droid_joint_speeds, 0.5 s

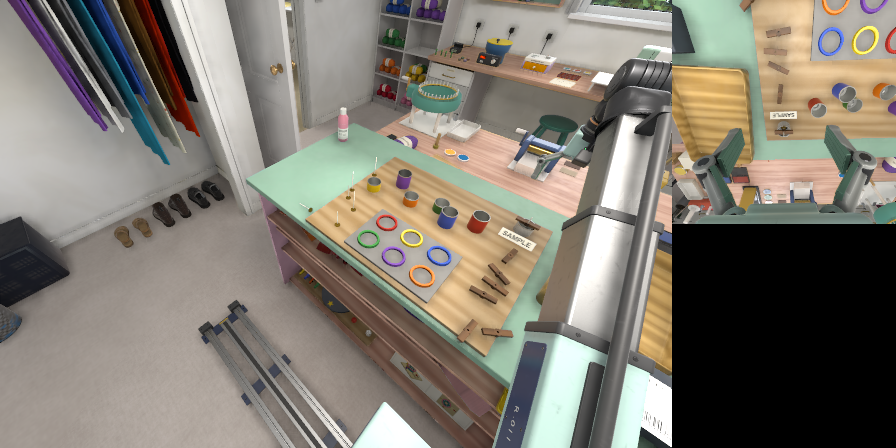R joints -15 115 157 157 0 -115 15, 728 177 325, 0 0 -100, 0 100 0, 96. Torso joints 690. Base. Camera 13 226 724, 49 46 -74, 69 -73 0

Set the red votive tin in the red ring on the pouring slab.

[0.00, 0.00, 0.000, 0.000, 0.00, 0.00, 0.00, 0.00, 0.000, 0.003, 0.126, 0.000]
